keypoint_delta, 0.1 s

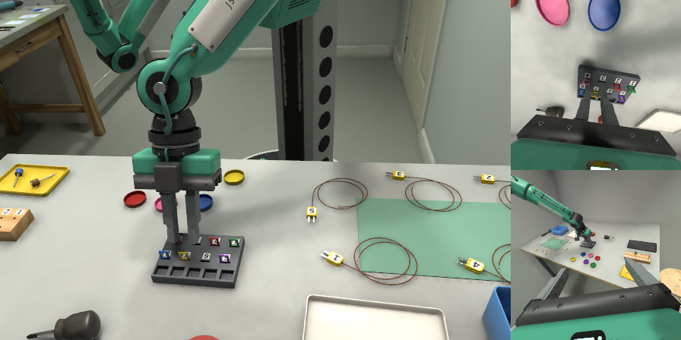R -389 151 850, 34 37 -86, -93 -2 -38, 110. L -138 406 405, -5 93 -36, 99 0 -15, 20. Camera 459, -5 60 80, 100 8 0

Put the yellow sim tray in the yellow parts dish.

R500500500501500501501499500 L499514496499499498499499498
